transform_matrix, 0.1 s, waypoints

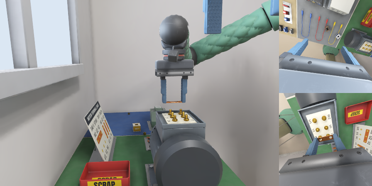R 689 -63 263, 0 -1 -100, 100 -6 0, 49. L 734 351 431, 0 0 -100, 0 -100 0, 110. Base. Camera 861 558 389, -10 -98 -16, -99 11 -3
right matrix: 0.065 0.998 0.002 0.689 0.998 -0.065 -0.006 -0.063 -0.006 0.003 -1.000 0.263; gripper: 0.049
left matrix: 1.000 0.000 -0.003 0.734 0.000 -1.000 -0.001 0.351 -0.003 0.001 -1.000 0.431; gripper: 0.110
base: 0.000 0.000 0.000

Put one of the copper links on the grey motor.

right matrix: 0.067 0.998 -0.004 0.683 0.998 -0.067 -0.002 -0.015 -0.002 -0.004 -1.000 0.252; gripper: 0.041
left matrix: 1.000 0.000 -0.001 0.734 0.000 -1.000 0.000 0.350 -0.001 0.000 -1.000 0.432
